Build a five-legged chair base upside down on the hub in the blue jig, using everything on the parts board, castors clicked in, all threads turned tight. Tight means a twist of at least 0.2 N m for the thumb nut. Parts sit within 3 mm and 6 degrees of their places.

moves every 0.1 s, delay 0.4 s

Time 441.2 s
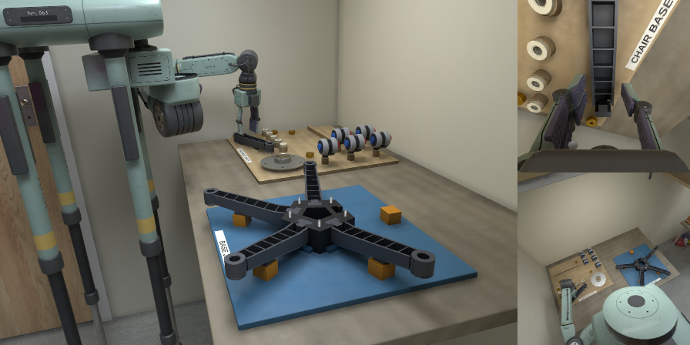C520 R486584596492599511420500440049e401531587

R501515500
R501510500
R500506500
hold
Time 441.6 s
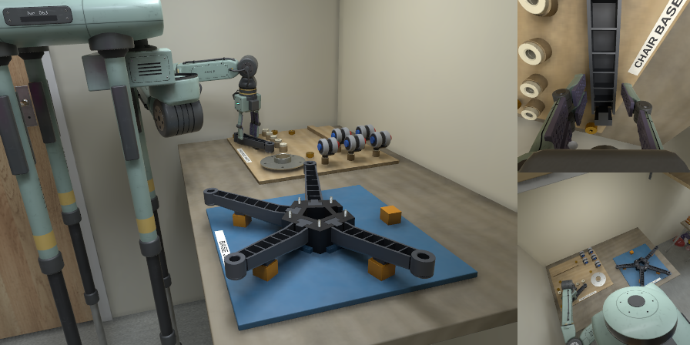C520 R486590597492599511420500440049e400534587

hold
hold
R500500500500500500460
R500500500500500500460
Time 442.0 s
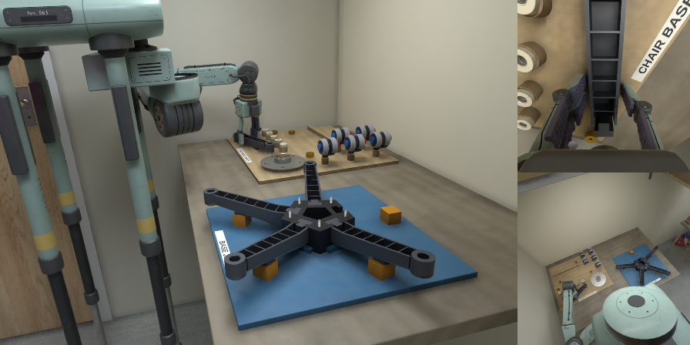C520 R486594597492599511420500440049e400537587

R500500500500500500460
R500500500500500500460
hold
hold
hold
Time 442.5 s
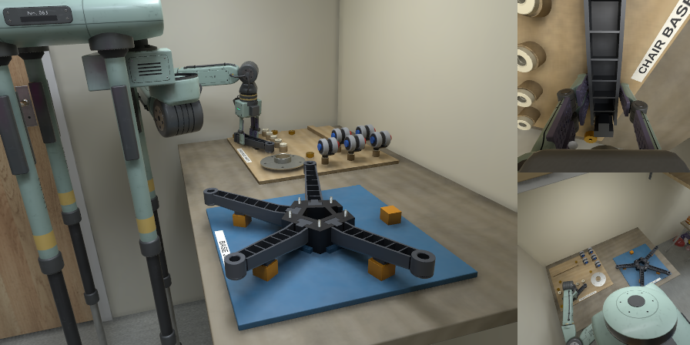C520 R486594597492599511420500440037e400537587

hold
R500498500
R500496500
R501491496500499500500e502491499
